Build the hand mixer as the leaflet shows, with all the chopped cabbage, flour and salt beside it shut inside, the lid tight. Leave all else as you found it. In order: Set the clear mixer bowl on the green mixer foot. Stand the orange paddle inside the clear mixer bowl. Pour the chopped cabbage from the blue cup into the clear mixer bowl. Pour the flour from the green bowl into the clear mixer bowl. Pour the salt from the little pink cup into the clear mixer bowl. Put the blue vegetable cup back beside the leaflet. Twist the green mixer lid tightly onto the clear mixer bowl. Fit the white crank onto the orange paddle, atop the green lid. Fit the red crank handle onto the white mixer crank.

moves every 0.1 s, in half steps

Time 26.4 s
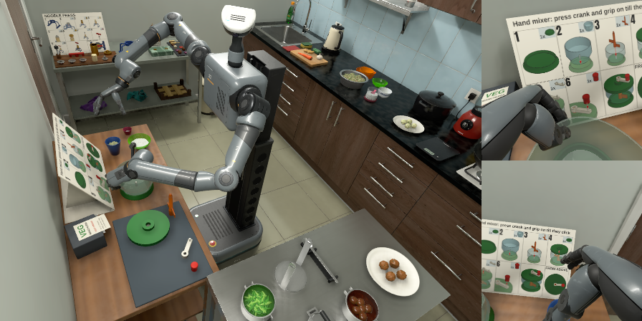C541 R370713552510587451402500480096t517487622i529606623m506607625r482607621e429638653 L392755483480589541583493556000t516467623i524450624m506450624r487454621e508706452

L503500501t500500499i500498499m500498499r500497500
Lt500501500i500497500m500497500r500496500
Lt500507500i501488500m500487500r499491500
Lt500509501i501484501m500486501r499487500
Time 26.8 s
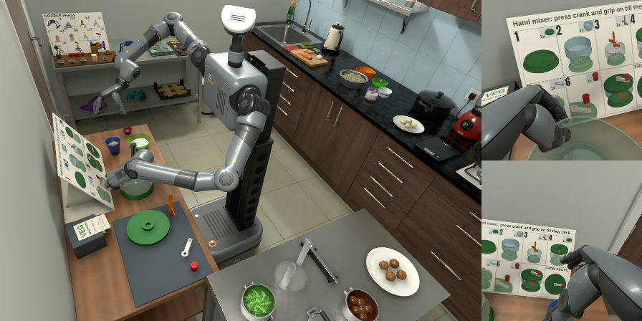C541 R370713552510587451402500480096t517487622i529606623m506607625r482607621e429638653 L392755483480589541583493556012t516470623i524442624m506441624r487447621e508706452

Lt500505501i501488501r499491500
Lr499490500
Lt500499500
hold
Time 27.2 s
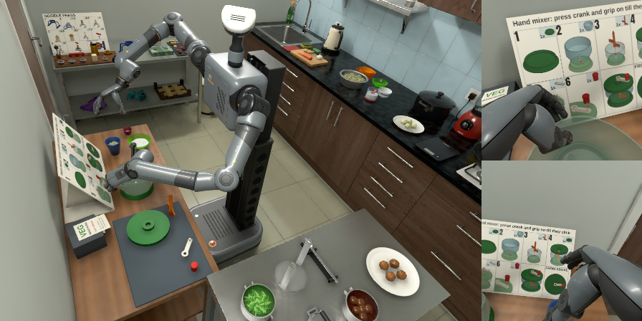C541 R370713552510587451402500480096t517487622i529606623m506607625r482607621e429638653 L392755483480589541583493556023t516473623i525434625m506434625r486435621e508706452

Lr500498500
hold
hold
L501482497t500504500i500496500m500496500r500496500
L503462497
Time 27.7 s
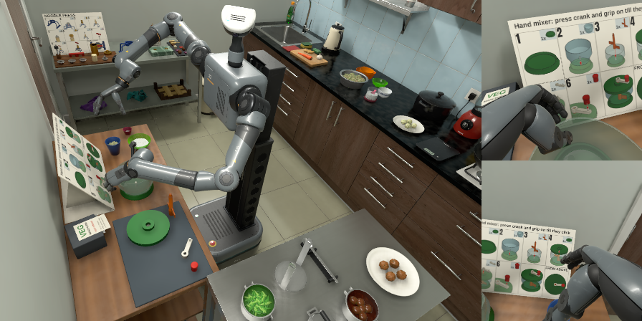C541 R370713552510587451402500480096t517487622i529606623m506607625r482607621e429638653 L392752483480589541583493556026t516475623i525432625m506432625r486432621e508705452

L505440496e504488488
L513430490
L542442480498502501500
L572458470498504501500
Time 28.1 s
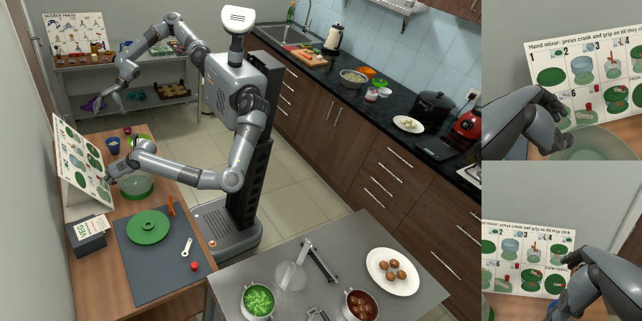C541 R370713553510587451402500480096t517487622i529606623m506607625r482607621e429638653 L398740479480589541583494555030t516477623i526430625m506430625r485430621e512702447

L590472467498504501500
L594476465496504502500e595476473
L594478465496504502500e597470479
L592478466498504501500e599458482
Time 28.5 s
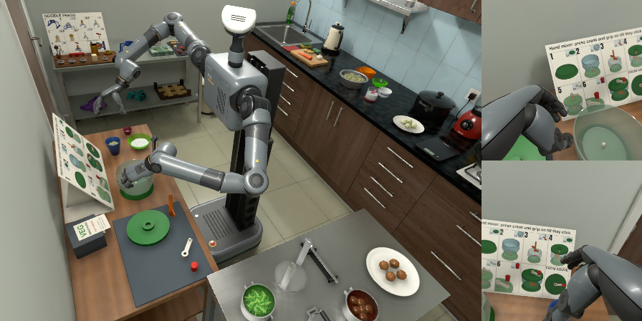C541 R370713552510587451402500479096t517487622i529606623m506607625r482607621e429639653 L418734471479590539584496554030t516477623i526430625m506430625r485430621e532696441

L594482465498504501500e601448488
L596486464498504501500
L596492464498504501500
L594498465498504501500
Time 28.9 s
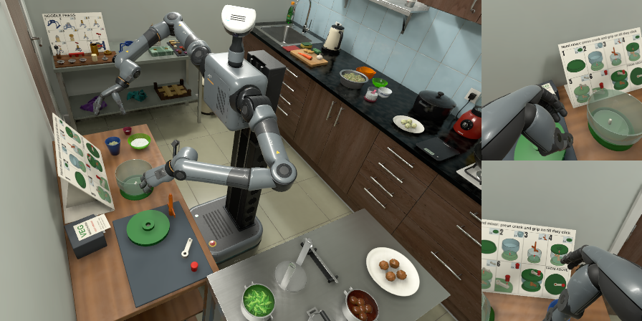C541 R370713552510587451402500479096t517487622i529606623m506607625r482607621e429638653 L439731463479590538586498551030t516477623i526430625m506430625r485430621e554682439

L588508467498504501500
L577516472498502501500
L558518478498502501500
L539514484
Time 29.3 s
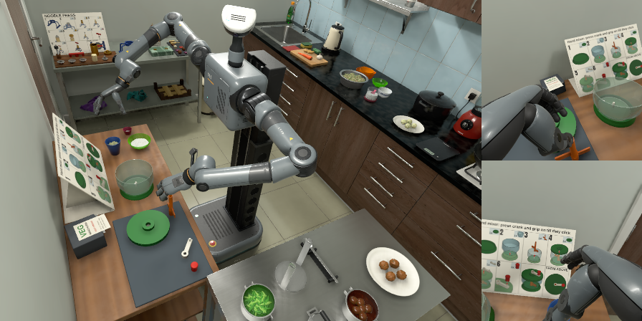C541 R370713552510587451402500480096t517487622i529606623m506607625r482607621e429638653 L454734457479590537587500550030t516477623i526430625m506430625r485430621e569665441

L520508490
hold
hold
L500500500
L500502500
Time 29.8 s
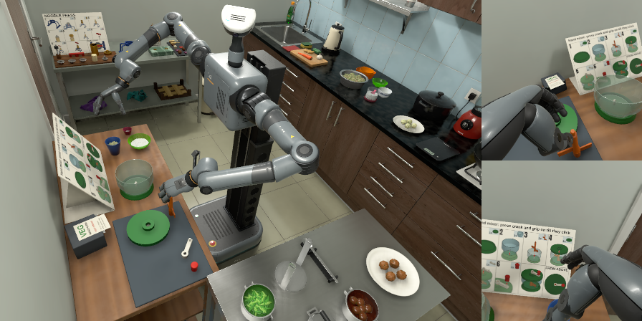C541 R370713552510587451402500480096t517487622i529606623m506607625r482607621e429638653 L456735456479590537587499550030t516477623i526430625m506430625r485430621e570663442

L499516503
L498530505
L498538505
L495540504
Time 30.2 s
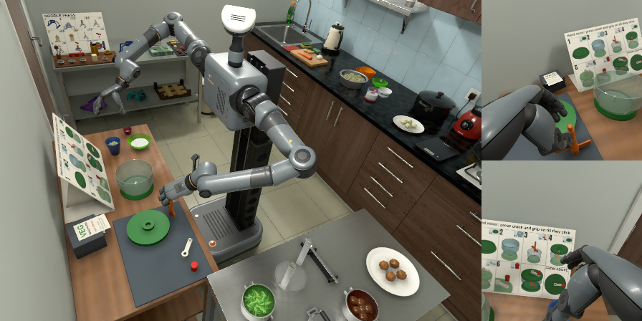C541 R370713552510587451402500480096t517487622i529606623m506607625r482607621e429638653 L455741457479590537587499550030t516477623i526430625m506430625r485430621e570668442

L496538506498500501500
L496532506
L498528505
L497524503
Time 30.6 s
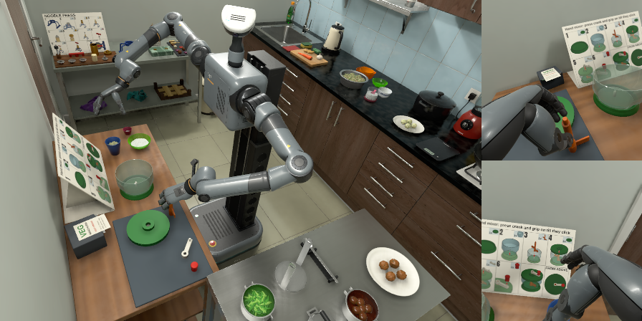C541 R370713552510587451402500480096t517487622i529606623m506607625r482607621e429638653 L454748459479591537587500549030t516477623i526430625m506430625r485430621e569675443

L499516503
hold
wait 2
Lt500495500i499505500m500506500r500505500
hold
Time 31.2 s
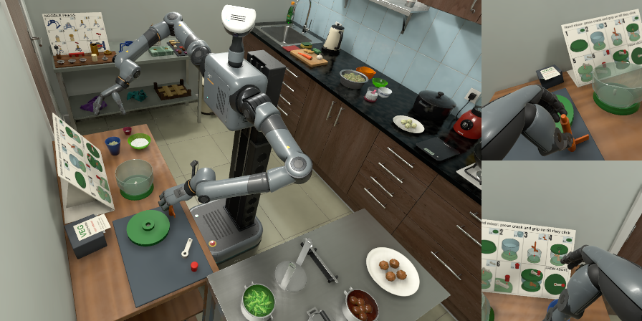C541 R370713552510587451402500480096t517487622i529606623m506607625r482607621e429638653 L454750459479591537587500550029t516476623i526431625m506431625r485431621e569677444

Lt500495500i499506500m500506500r500505500
Lt500496500i499506500m500506500r500505500
Lt500497500i499506500m500506500r500505500
Lt500497501i499506500m500506500r500505500
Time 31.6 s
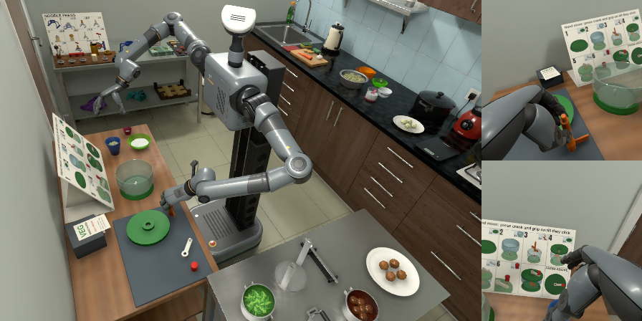C541 R370713552510587451402500480096t517487622i529606623m506607625r482607621e429638653 L454750459479591537587500550015t517470623i525438625m506439625r486438621e569677444

Lt500496500i499506499m500506499r500505500
Lt501500500i500503500m500506500r500505500
Li500501500m500505500r500505500
Lt501495499i500503499m500500499r501506500
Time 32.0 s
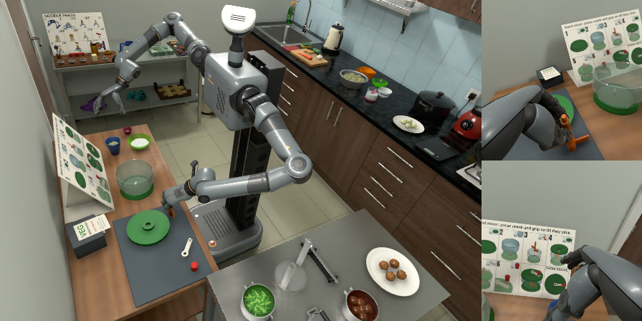C541 R370713552510587451402500480096t517487622i529606623m506607625r482607621e429638653 L454750459479591537587500550010t517470624i525441625m506446625r487444621e569677444

Lt501486496i499507497m500501498
Lt501480494i499511496m500502498
Lt502479493i499513495m500504498
Lt503481494r500501500
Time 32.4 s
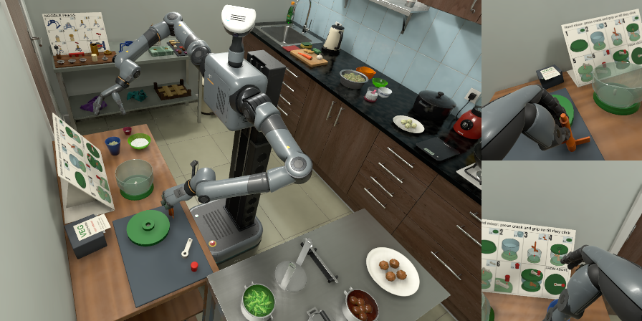C541 R370713552510587451402500480096t517487622i529606623m506607625r482607621e429638653 L454750459479591537587500550007t515466623i525441625m506445624r487448621e569677444

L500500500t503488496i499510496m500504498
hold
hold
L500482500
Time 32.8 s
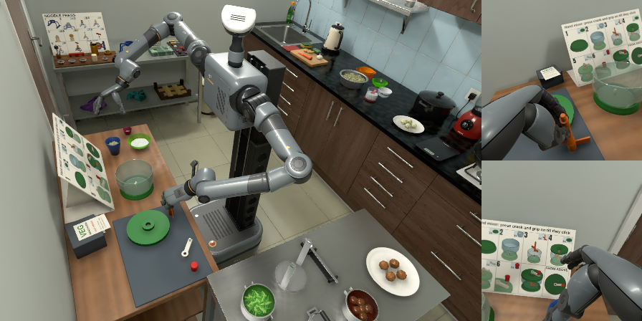C541 R370713552510587451402500480096t517487622i529606623m506607625r482607621e429638653 L454750459479591537587500550007t516467623i525441625m506446624r487449621e569677444

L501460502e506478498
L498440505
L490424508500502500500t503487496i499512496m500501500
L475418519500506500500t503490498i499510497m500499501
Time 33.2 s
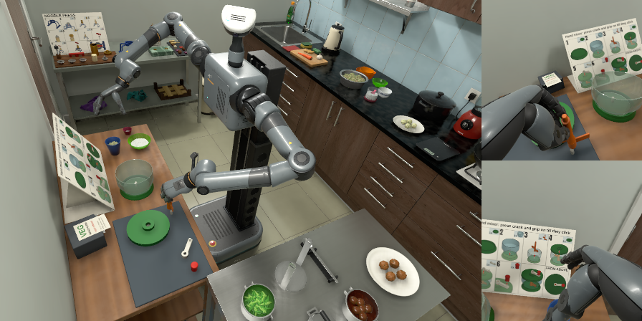C541 R370713552510587451402500480096t517487622i529606623m506607625r482607621e429638653 L453738459479591536587500549004t515465622i525441625m506449622r487449621e569670442

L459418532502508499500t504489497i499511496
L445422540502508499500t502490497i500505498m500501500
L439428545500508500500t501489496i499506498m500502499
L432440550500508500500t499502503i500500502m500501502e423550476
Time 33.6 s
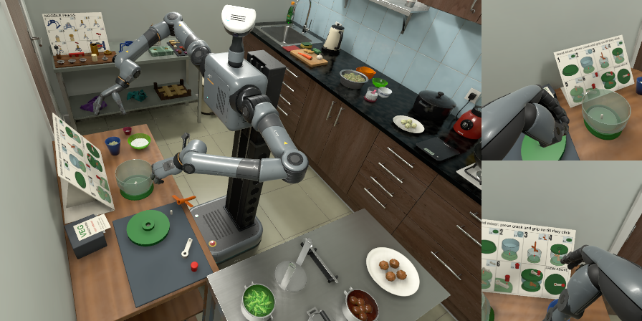C541 R370713552510587451402500480096t517487622i529606623m506607625r482607621e429638653 L443721468482591538590500544000t517457621i524447623m506448623r487449621e559671437

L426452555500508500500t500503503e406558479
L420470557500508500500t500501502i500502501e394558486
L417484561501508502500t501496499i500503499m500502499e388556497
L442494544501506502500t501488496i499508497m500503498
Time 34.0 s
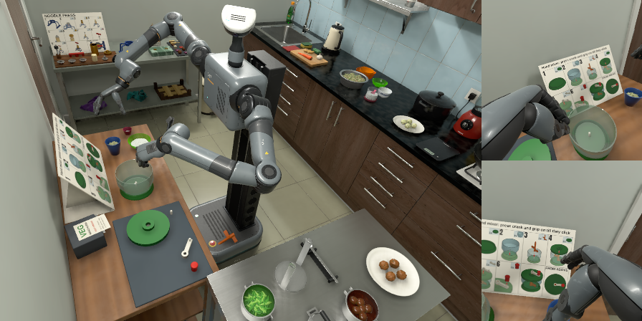C541 R370713552510587451402500480096t517487622i529606623m506607625r482607621e429638653 L425714481484591539592499538000t517460624i524448625m506449625r487449621e537684435

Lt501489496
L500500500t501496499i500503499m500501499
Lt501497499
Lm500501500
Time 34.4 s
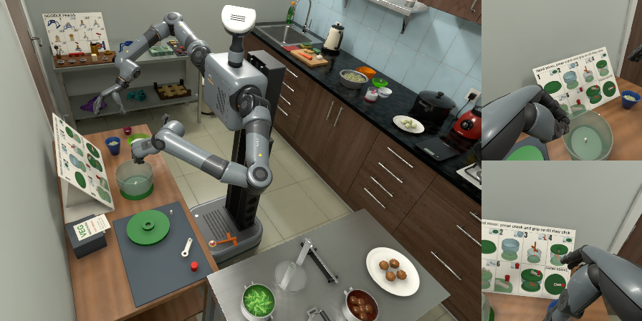C541 R370713552510587451402500480096t517487622i529606623m506607625r482607621e429638653 L423713483484591539593500538000t517458623i524448625m506449624r487449621e533685435

Lt500497499i500503499
hold
L507502495t500499499i500501499m500499499r500498500
L520502485497498499500t500507500i501493500m500492500r499491501
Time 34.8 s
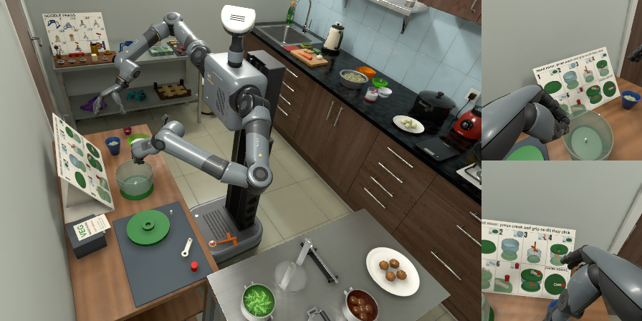C541 R370713553510587451402500480096t517487622i529606623m506607625r482607621e429638653 L423714482484591539593500538000t516459623i524448625m506449625r487449621e534685435

L533506471495496498500t500515500i502483501m500488500r499488500
L547510456494494496500t500517500i502483500m500483500r499485500
L560512447492494497500i501489500
L567512442491492495500r499492500
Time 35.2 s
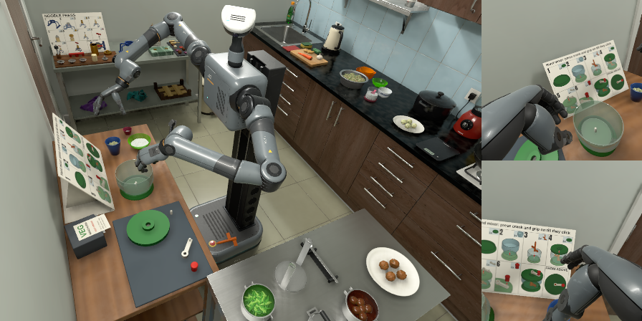C541 R370713552510587451402500480096t517487622i529606623m506607625r482607621e429638653 L433716473484593534591500541026t516475623i526431625m506433624r486433621e546678434

L570514440491492495500
L571516436491492495500t501500501r500498500
L566514440491492495500e567414520
L560512447491494495500e551416524
